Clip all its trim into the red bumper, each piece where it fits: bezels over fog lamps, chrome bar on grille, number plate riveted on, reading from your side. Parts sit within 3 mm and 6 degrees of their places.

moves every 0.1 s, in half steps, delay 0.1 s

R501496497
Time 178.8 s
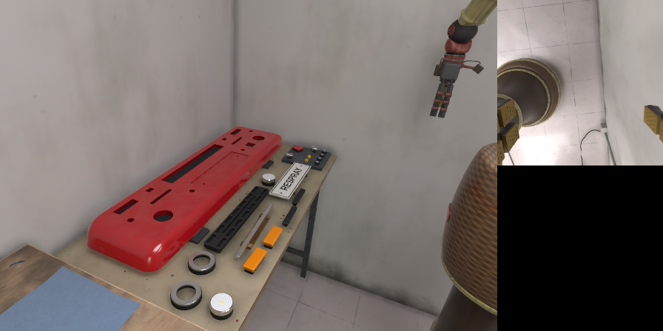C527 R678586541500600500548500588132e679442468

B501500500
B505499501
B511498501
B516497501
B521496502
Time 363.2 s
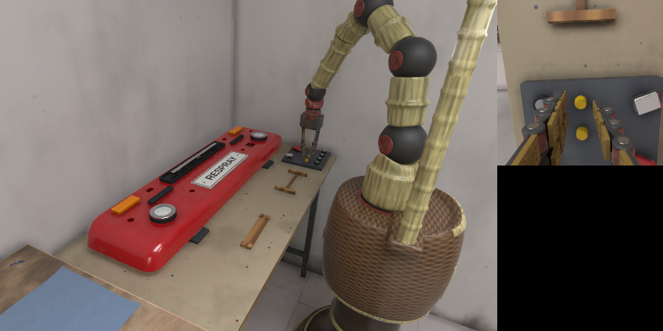C527 R572652584500600500409500542030e595503519

hold
hold
hold
R499496496
hold
hold
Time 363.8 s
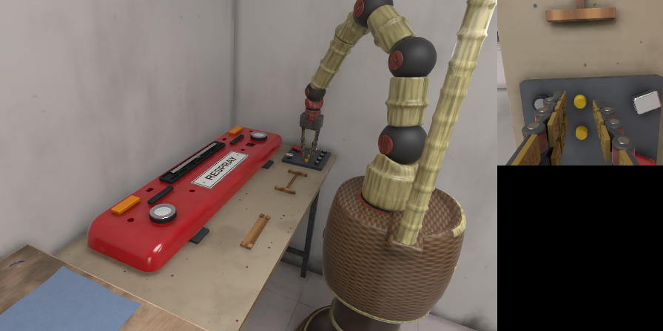C527 R572652584500600500409500542030e595503519

hold
R502504499
R502510499
R501516497
R501518497
R501516497
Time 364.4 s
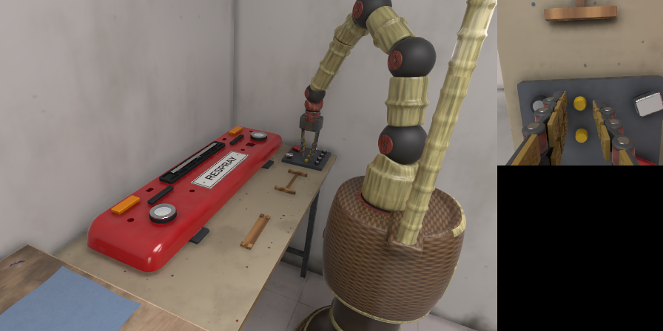C527 R572655584500600500409500542030e594505521

R502510499
hold
R501498497
hold
hold
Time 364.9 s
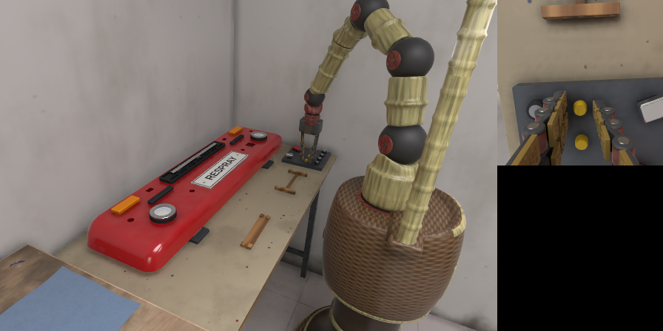C527 R572657584500600500409500542030e594506522

R501496497500500500470
hold
hold
hold
hold
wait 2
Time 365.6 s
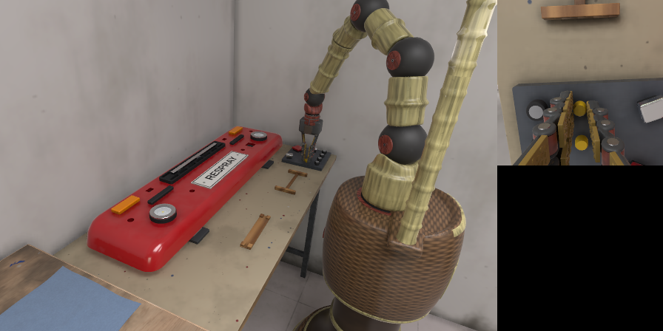C527 R572657584500600500409500542014e594506522

hold
hold
hold
R501494497
R499478496
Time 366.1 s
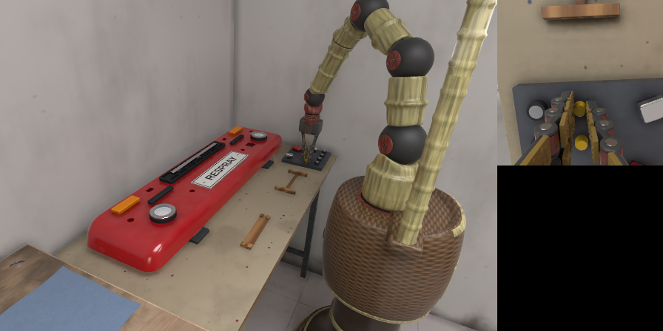C527 R572657584500600500409500542013e594506522

R490460490
R468452471
R445456451
R428462437
R422468432
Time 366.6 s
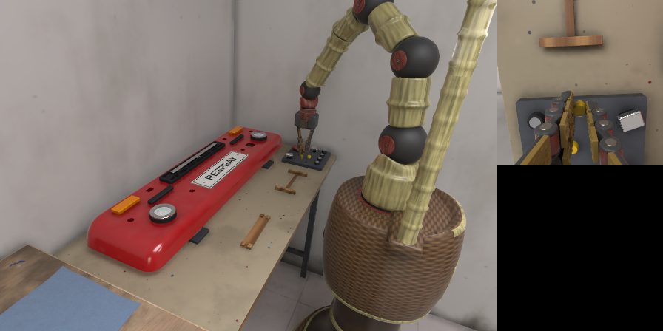C527 R564648577500600501410500543013e592501514

R420470429
R420470429
R420470429
R420472429
R418470430
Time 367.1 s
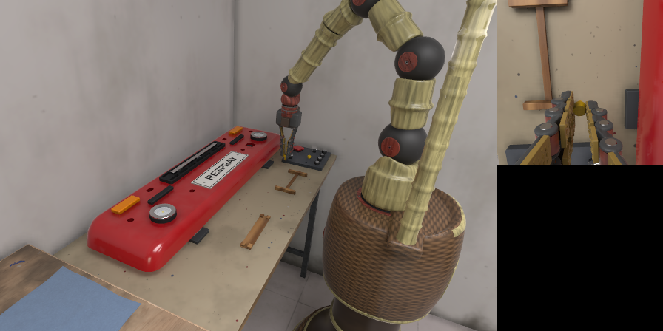C527 R542640558501600501410500543013e586496502

R418470430
R418472430498498501500
R419472431
R419472431
R418474430
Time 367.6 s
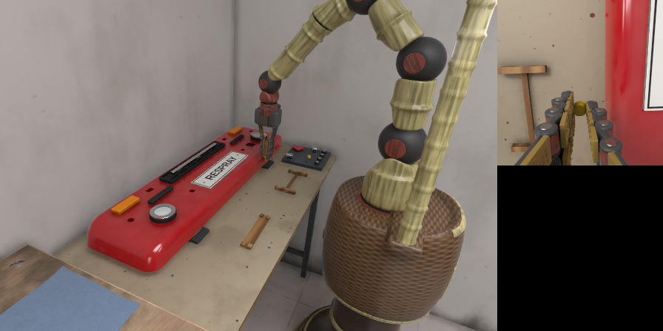C527 R518633538501600501409500542013e579493490

R418478430
R418484430
R417488431
R416490429
R417492428
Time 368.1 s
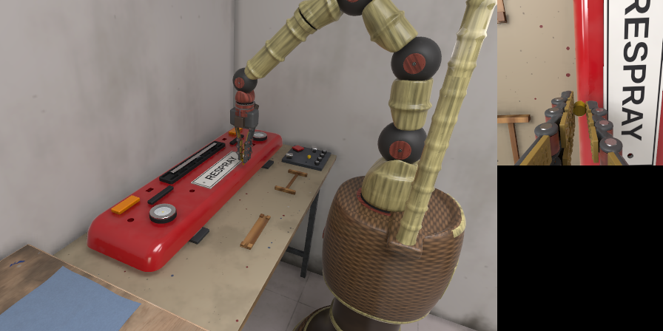C527 R499629521501600501409500542013e572494485

R418492430
R417492431
R418494433
R423498436
R433502444
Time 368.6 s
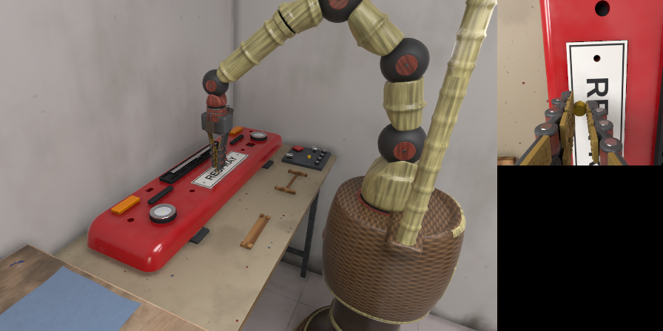C527 R474628501501600501409501542013e557499478

R453510459
R474518476
R492514491
hold
hold
